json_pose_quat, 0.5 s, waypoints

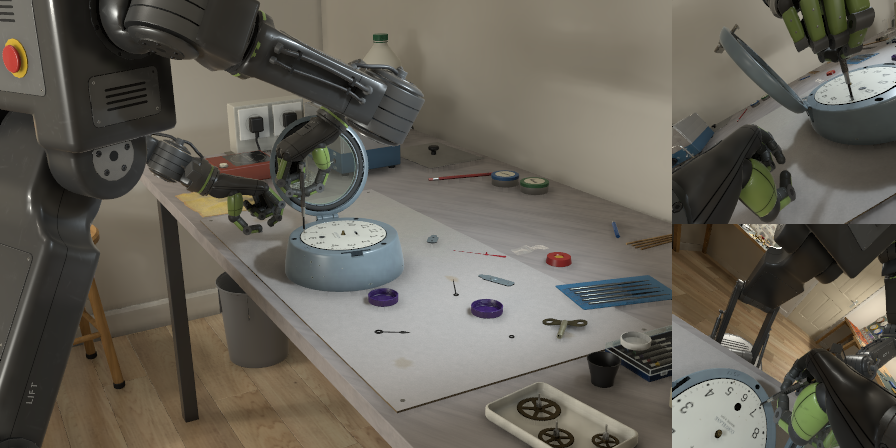R 398 -85 124, -8 6 -99, -86 50 10, 0, tips 17 36 107, 19 53 108, 7 45 63, -10 43 56, -22 41 51. L 449 46 25, 16 -34 -93, -83 47 -31, 3, tips 17 -34 107, 18 -60 107, 6 -43 74, -10 -40 66, -21 -39 59. Base. Camera -638 -989 554, 74 59 -33, 61 -79 -4
{"right": {"position": [0.398, -0.085, 0.124], "rotation": [0.020, 0.499, -0.865, -0.048], "gripper": 0.000, "thumb": [0.017, 0.036, 0.107], "index": [0.019, 0.053, 0.108], "middle": [0.007, 0.045, 0.063], "ring": [-0.010, 0.043, 0.056], "little": [-0.022, 0.041, 0.051]}, "left": {"position": [0.449, 0.046, 0.025], "rotation": [0.015, 0.479, -0.857, 0.190], "gripper": 0.003, "thumb": [0.017, -0.034, 0.107], "index": [0.018, -0.060, 0.107], "middle": [0.006, -0.043, 0.074], "ring": [-0.010, -0.040, 0.066], "little": [-0.021, -0.039, 0.059]}, "base": [0.000, 0.000, 0.000]}

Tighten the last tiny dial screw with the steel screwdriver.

{"right": {"position": [0.402, -0.087, 0.123], "rotation": [-0.009, 0.033, -0.998, -0.051], "thumb": [0.019, 0.048, 0.100], "index": [0.022, 0.040, 0.100], "ring": [-0.011, 0.043, 0.056], "little": [-0.021, 0.041, 0.052]}, "left": {"position": [0.449, 0.045, 0.025], "rotation": [0.012, 0.483, -0.855, 0.186], "ring": [-0.010, -0.040, 0.065]}}
